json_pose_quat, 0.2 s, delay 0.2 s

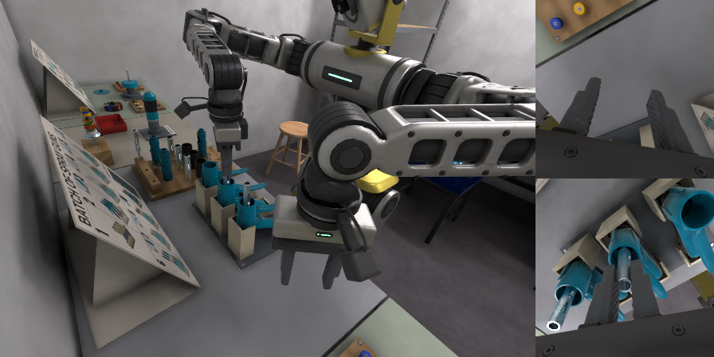R 414 -27 172, -2 0 -100, -39 -92 1, 13. L 469 290 184, 0 0 -100, 76 -65 0, 48. Base. Camera 672 426 497, -54 -63 -56, -80 60 8
{"right": {"position": [0.414, -0.027, 0.172], "rotation": [0.001, 0.980, -0.198, -0.010], "gripper": 0.013}, "left": {"position": [0.469, 0.290, 0.184], "rotation": [0.000, 0.908, 0.420, -0.001], "gripper": 0.048}, "base": [0.000, 0.000, 0.000]}

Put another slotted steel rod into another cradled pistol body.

{"right": {"position": [0.414, -0.027, 0.170], "gripper": 0.030}}
